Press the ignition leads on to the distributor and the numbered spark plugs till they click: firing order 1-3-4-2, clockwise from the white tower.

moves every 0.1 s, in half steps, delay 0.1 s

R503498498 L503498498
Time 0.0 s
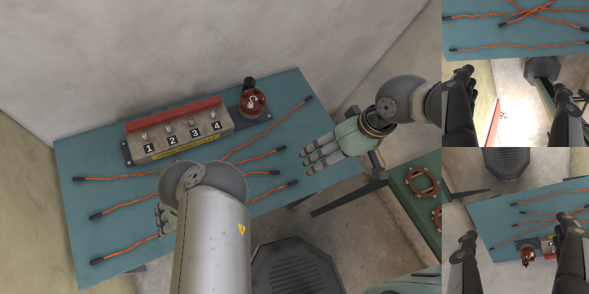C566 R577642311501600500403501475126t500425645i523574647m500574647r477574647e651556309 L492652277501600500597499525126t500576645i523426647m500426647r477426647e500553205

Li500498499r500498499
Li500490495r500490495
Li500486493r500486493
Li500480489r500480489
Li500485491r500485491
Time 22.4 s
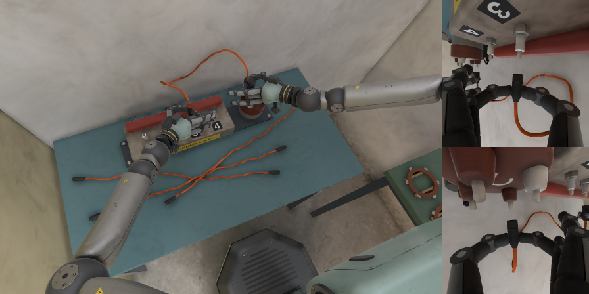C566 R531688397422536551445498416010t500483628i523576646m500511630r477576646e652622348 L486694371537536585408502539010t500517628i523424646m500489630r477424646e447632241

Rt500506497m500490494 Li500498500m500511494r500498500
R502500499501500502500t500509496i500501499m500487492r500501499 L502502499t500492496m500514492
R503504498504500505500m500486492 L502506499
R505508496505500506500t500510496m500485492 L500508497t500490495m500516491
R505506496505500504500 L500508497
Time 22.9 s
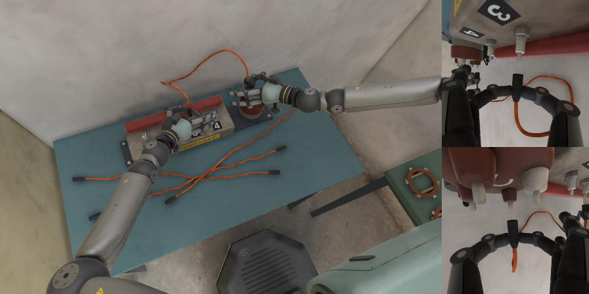C566 R531688397421534551445498416010t500483628i523577645m500511630r477577645e652623348 L486694371537536585408502539010t500517628i523422645m500489630r477422645e447632242

R503506498504500502500 L503508498
R502504499 L503508498
R502506496 L502510499
R503506498 L502510499
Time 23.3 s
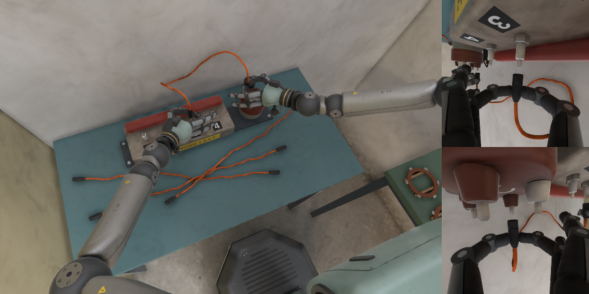C566 R531690397420531552445499416010t500483629i523577645m500511630r477577645e652625347 L486697371537536585408502539009t500516628i523422645m500489630r477422645e447633242

R502508499 L502510499
R502510499 L502508499
R502510499 L502508499
R503508498 L502508499
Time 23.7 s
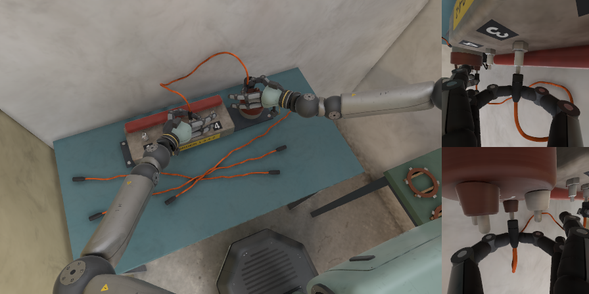C566 R531692397420531552445499416010t500483629i523577645m500511630r477577645e651627347 L486699371537536585408502539009t500516628i523422645m500489630r477422645e448635242

R503510498t500511494m500483490 L500510497
R502514499t500513492m500480487 L500512497t500489494i500500499m500517490r500500499
R502518499t500515491m500478485 L500514497t500487493m500520488
R503520498t500516490m500475482 L500516497t500485492m500522485
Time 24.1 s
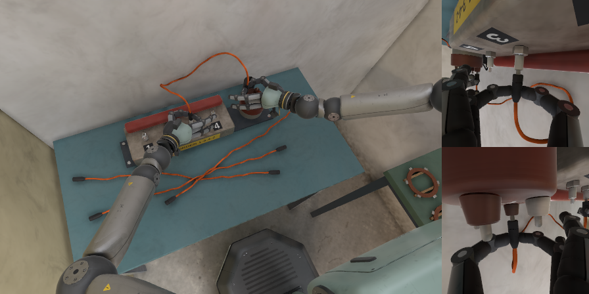C566 R532693397420530552445499416009t500484628i523577645m500511630r477577645e651628347 L486701371537536586408502539009t500516628i523422645m500489630r477422645e449636243

R503522498t500518489m500473480 L500520497t500484490m500525482
R503526498t500519487m500471477 L500522497t500482489m500528479
R503528498 L500526497t500481487m500530476
R503532498t500518488 L500528497
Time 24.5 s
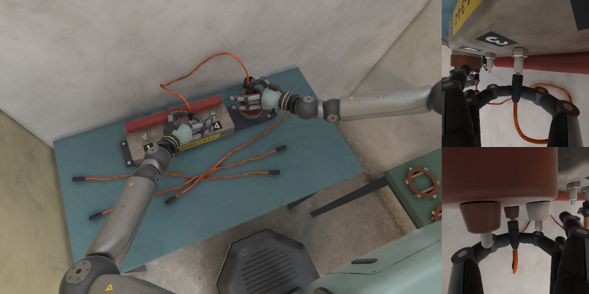C566 R532694397420530552445499416009t500485628i523577645m500511630r477577645e650629346 L486701371537535586408502539009t500516628i523422645m500489630r477422645e449636243

R505536496 L499526496i500500501r500500501
R506540495 L499530496t500481488
R505536496 L501534494
R505538496 L501536494
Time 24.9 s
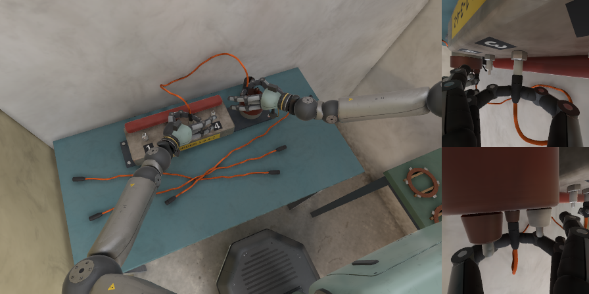C566 R532695397420529552445499416009t500485627i523577645m500511630r477577645e649630346 L486702371537535586408502539009t500515627i523421645m500489630r477421645e450637244

hold
hold
R503526498 L500526497
R503514498 L500514497
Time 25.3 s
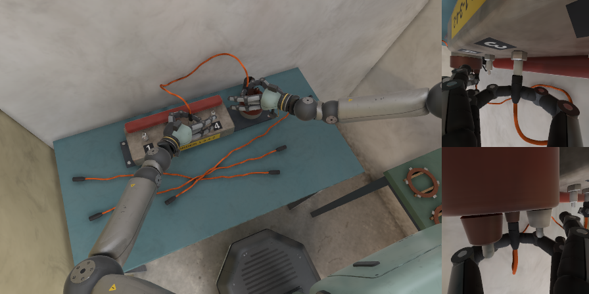C566 R532695397420529552445499416009t500485627i523577645m500511630r477577645e649630346 L486702371537534586408501539009t500515627i523422645m500489630r477422645e450638244

R502504499 L500504500e496488501
R500496500 L500494500
R500492500 L500490500
hold
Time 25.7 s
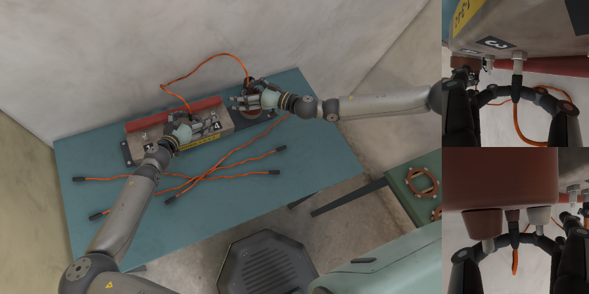C566 R531695397420531552445499416009t500485627i523577645m500511630r477577645e650629346 L486702371537537585408502539009t500515628i523422645m500489630r477422645e449636244

R500494500 L500494500
R500498500 L500496500
L500498500
hold
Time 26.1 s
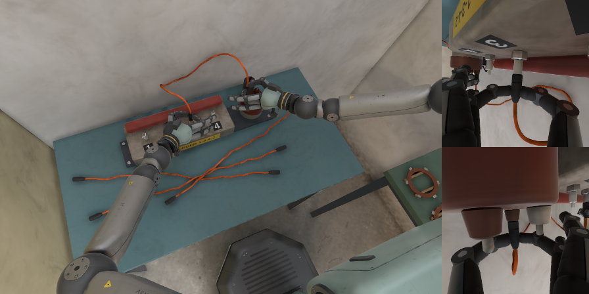C566 R531695397420531552445499416009t500485627i523577645m500511630r477577645e650629346 L486702371537536585408502539008t500515628i523422645m500489630r477422645e449635244

hold
Rt500510495m500483490 Lt500490495m500518490
R502498499t500500501m500499500 Lt500501500m500501500
Rt500499500
Rm500499500 Lm500500499
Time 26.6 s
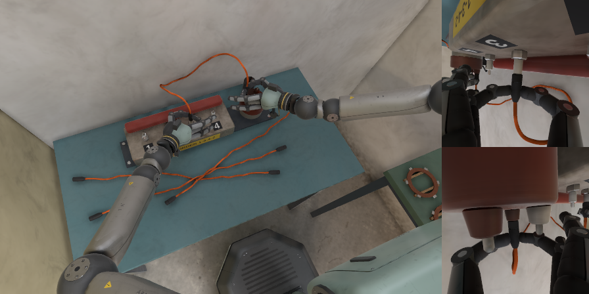C566 R532695397420531552445499416011t500484628i523577645m500512631r477577645e650629346 L486702371537536585408502539011t500516628i523422645m500488631r477422645e449635244

Rt500499499m500499499 Lt500501499m500500499
Rm500500499
Rt500495499i500502499m500504499r500502499 L502498499t500505500i500498499m500496500r500498499
Rt500491501i500512494m500510500r500512494 L502498499t500509501i500487493m500491500r500487493
Rt500491501i500517491m500512500r500517491 Li500486492m500489500r500486492
Rt500496501i500514492m500507500r500514492 Lt500504501i500486492m500494500r500486492
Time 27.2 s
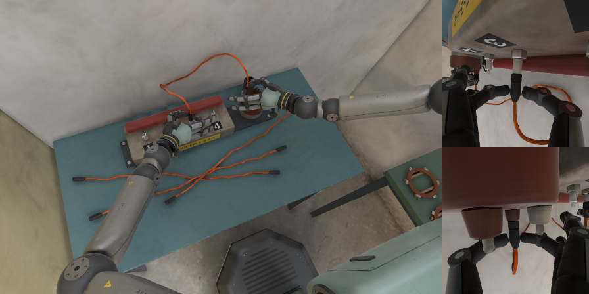C566 R531695397420531552445499416020t500479627i523580644m500516630r477580644e650629346 L486702371537536585408502539019t500520628i523419644m500483631r477419644e449635244

Rt500500501i500513491m500502501r500513491 Li500489492m500498500r500489492
Ri500510492r500510492 Li500490492m500501500r500490492
Li500492493r500492493
Rm500499500
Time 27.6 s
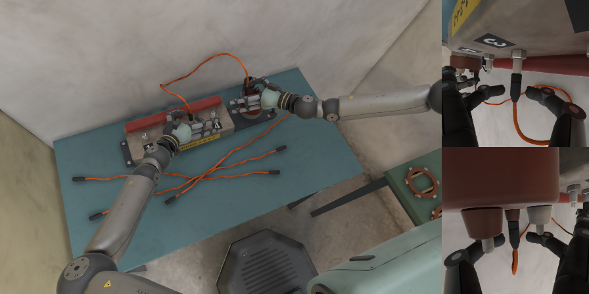C566 R531695397420531552445499416031t500475628i523597634m500523630r477597634e650629346 L486702371537536585408502539030t500524628i523405635m500477631r477405635e449635244

R503498498i500503497r500503497 L500498497i500497497r500497497
hold
R516492491e507490502 L497492487
R534482479 L491484469
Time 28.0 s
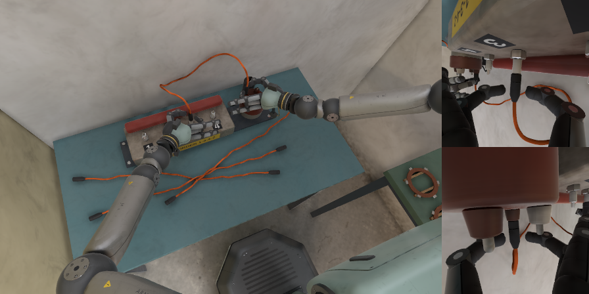C566 R532695397420531552445499416029t500476629i523600631m500522631r477600631e651629346 L486702371537536585408502539029t500524629i523398629m500478630r477398629e449635243

R553474474500496493500 L484474449495502504500
R568472473499490483500 L481468432490504507500
R567474482502486476500 L482470433486506511500
R555486496501482472500 L490482444479508516500
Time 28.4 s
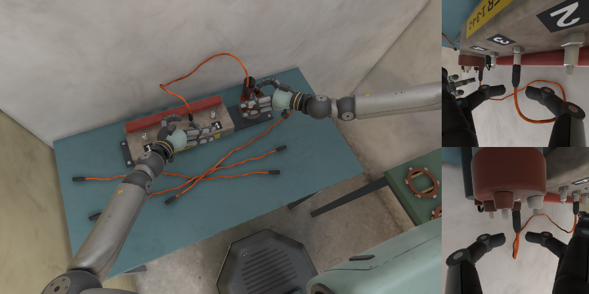C566 R542690392421536549448502415029t500476629i523600631m500522631r477600631e661621346 L482697361537540584408501540029t500524629i523398629m500478630r477398629e444629234

R542494508501482469500 L494490456476508518500
R540494512501482469500e511440504 L495494461476510518500
R539494508501482469500 L496494462476510518500
R539490508500482467500 L498492461476508518500
